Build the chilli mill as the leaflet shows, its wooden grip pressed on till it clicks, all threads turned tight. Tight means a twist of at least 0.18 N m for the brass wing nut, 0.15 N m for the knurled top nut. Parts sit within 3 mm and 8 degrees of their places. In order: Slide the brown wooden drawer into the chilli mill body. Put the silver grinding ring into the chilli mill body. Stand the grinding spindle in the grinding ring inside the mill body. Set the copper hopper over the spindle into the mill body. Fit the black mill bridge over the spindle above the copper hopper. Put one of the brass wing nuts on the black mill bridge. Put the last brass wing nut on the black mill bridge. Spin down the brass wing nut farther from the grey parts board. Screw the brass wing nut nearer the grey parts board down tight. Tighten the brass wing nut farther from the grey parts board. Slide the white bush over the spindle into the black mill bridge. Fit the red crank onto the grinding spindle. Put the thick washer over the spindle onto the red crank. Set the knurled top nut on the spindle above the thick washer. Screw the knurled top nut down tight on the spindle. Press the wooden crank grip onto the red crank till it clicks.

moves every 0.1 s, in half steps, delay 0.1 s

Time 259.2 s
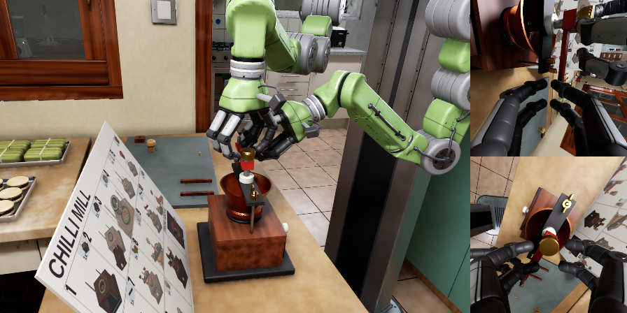C524 R505566398500600500424500435043t518472631i518531631m482524630r482476631e536526465 L510572423416550480452413488004t518510647i518490647m482490647r482510647e628580446

R501462503i500496500
R501454503i500497500
R501460503e500458500 Le498502499
R501472503
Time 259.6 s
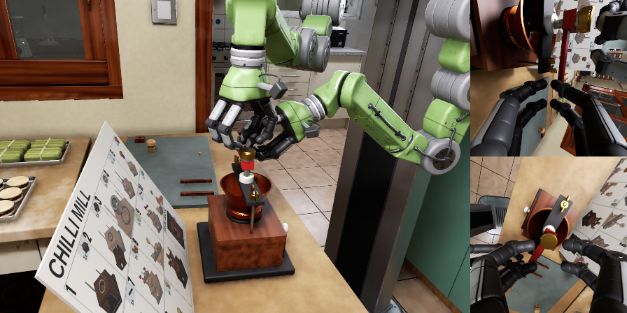C524 R505559398500600500424500435037t519474630i518527631m482526630r482474631e536519464 L510572423416550480452413488004t518510647i518490647m482490647r482510647e628580446

hold
hold
hold
hold
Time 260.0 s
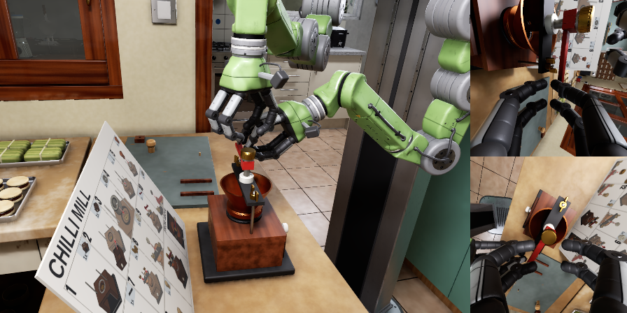C524 R504557398500600500424500435036t519474630i518526631m482526630r482474631e536518464 L510572423416550480452413488004t518510647i518490647m482490647r482510647e628580446

hold
Rt500495506i500505506m500506506r500494506
Rt500482514i500520514m500520515r500480514
Rt500465516i500536516m500537516r500464516
Rt500465510i500539509m500539509r500461509
Rt500473502
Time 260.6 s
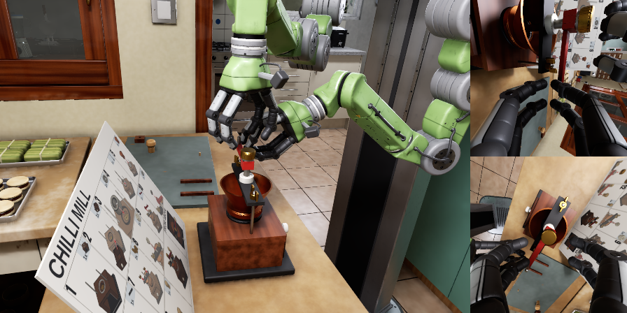C524 R505557398500600500424500435077t519454645i518547645m482548645r482453645e536518464 L510572423416550480452413488004t518510647i518490647m482490647r482510647e628580446

Rt500486499i500512499m500511499r500488499
Rm500503499
hold
R501500507t500503500i500497500m500498500r500503500 L505496503
R493504523t500509500i500491500m500492500r500509500 L521488506
